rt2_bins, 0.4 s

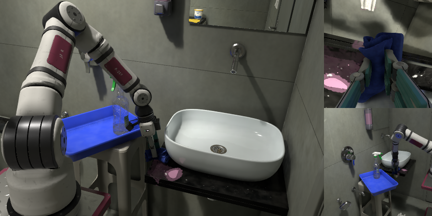R 781 -132 741, 6 -23 -97, 97 25 0, 18. Camera -118 -404 1382, 87 24 -43, 29 -96 5

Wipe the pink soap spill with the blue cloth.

0 124 140 144 135 130 124 233
